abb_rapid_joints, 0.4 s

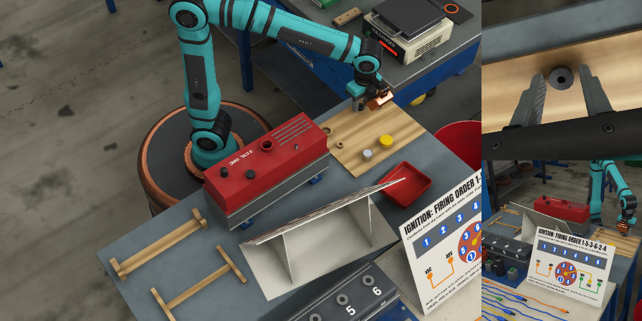R joints -40 -4 113 0 71 43, 475 347 28, 0 0 -100, 5 100 0, 38. Camera 1324 -681 1553, -49 31 -81, 61 79 -7
MoveAbsJ [-40.0,-3.9,112.6,-0.1,71.4,42.6], vmax, fine, tool0;
g_MoveTo 38.4;

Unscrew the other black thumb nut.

MoveAbsJ [-37.6,-6.5,107.5,-0.2,79.1,54.1], vmax, fine, tool0;
